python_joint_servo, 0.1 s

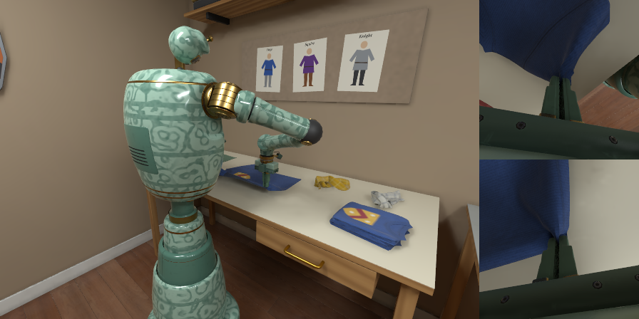R joints 67 45 -98 112 86 -87 98, 365 -192 871, 0 0 -100, -1 -100 0, 3. L joints 68 46 -96 127 91 -98 54, 314 168 918, -1 -1 -100, -86 -52 1, 3. Torso joints 407. Base. Camera -519 -789 1320, 72 63 -29, 65 -76 -1
right.servo_j([1.174, 0.793, -1.709, 1.958, 1.508, -1.514, 1.717])
right.gripper.move(0.003)
left.servo_j([1.192, 0.809, -1.671, 2.212, 1.589, -1.706, 0.947])
left.gripper.move(0.003)
torso.move(0.407)
base.move(0.000, 0.000, 0.000)

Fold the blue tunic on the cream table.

right.servo_j([1.224, 0.811, -1.703, 2.022, 1.548, -1.567, 1.767])
right.gripper.move(0.001)
left.servo_j([1.271, 0.819, -1.653, 2.252, 1.672, -1.752, 0.981])
left.gripper.move(0.001)
